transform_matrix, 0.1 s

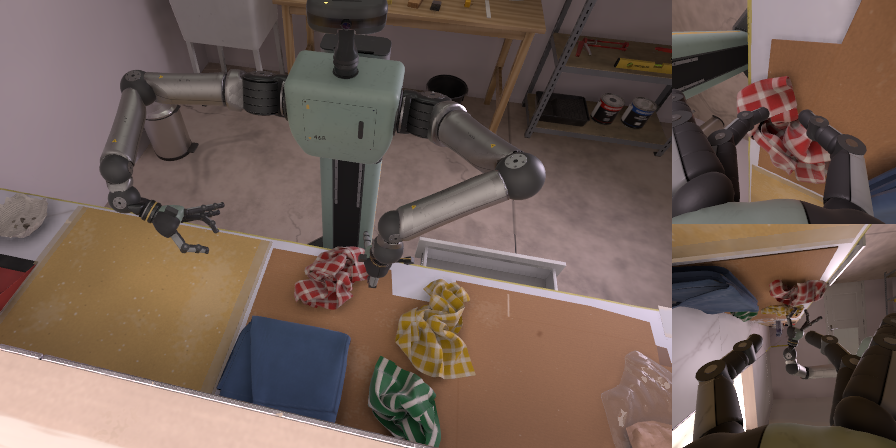R 445 -303 1038, 1 87 -50, -100 2 1, 49, tips 0 -34 145, 23 103 129, 0 33 146, -23 103 129. L 381 147 925, -30 -15 -94, 94 11 -31, 34, tips 0 27 145, 23 -103 129, 0 -25 147, -23 -103 129. Base. Camera 1030 170 1979, -60 -12 -79, -20 98 1
right matrix: -0.018 -1.000 0.014 0.445 -0.498 0.021 0.867 -0.303 -0.867 0.009 -0.498 1.038; gripper: 0.049; thumb: 0.000 -0.034 0.145; index: 0.023 0.103 0.129; middle: 0.000 0.033 0.146; ring: -0.023 0.103 0.129
left matrix: -0.153 0.943 -0.297 0.381 0.982 0.112 -0.150 0.147 -0.108 -0.315 -0.943 0.925; gripper: 0.034; thumb: 0.000 0.027 0.145; index: 0.023 -0.103 0.129; middle: 0.000 -0.025 0.147; ring: -0.023 -0.103 0.129
base: 0.000 0.000 0.000

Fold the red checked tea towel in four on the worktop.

right matrix: -0.018 -1.000 0.014 0.445 -0.498 0.022 0.867 -0.303 -0.867 0.009 -0.498 1.038; index: 0.023 0.102 0.130; ring: -0.023 0.102 0.130
left matrix: -0.070 0.961 -0.268 0.378 0.991 0.036 -0.130 0.149 -0.115 -0.275 -0.955 0.926; thumb: 0.000 0.026 0.145; index: 0.023 -0.102 0.129; ring: -0.023 -0.102 0.129
